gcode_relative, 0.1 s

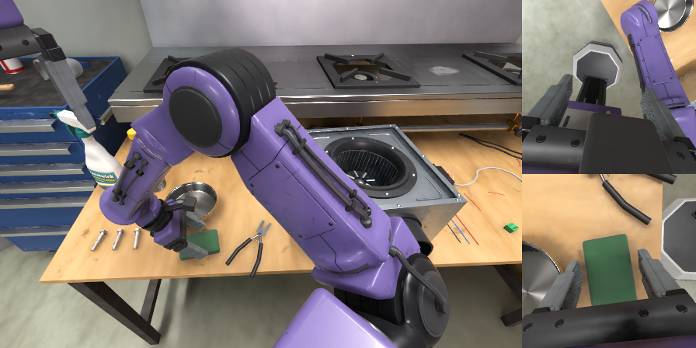R 443 -198 39, -28 -42 -86, -83 56 0, 74. L 421 -52 441, 0 0 -100, 0 -100 0, 94. Camera 106 -61 584, 49 -53 -69, -74 -68 0

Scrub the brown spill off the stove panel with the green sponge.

T1 G91 G1 X-0.1 Y0.1 Z-2.9
